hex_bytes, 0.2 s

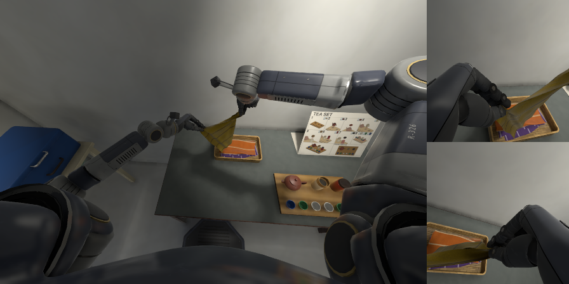R 120 431 446, 0 100 0, 40 0 92, 0, tips 14 41 125, 22 49 125, 5 48 125, -10 43 56, -22 42 51. L -56 520 430, 77 64 1, 1 1 -100, 0, tips 13 -41 125, 26 -46 124, 4 -52 126, -10 -43 56, -22 -41 51. Base. Head 3 56. Camera 871, 0 83 56, 100 0 0

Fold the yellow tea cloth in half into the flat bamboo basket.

7D57FD80F7ED80A6F1FFF8008008008008008008008008008008008008008008008457D37707BA6B383BFFF800800800800800800800800800800800800800800800800800800800800
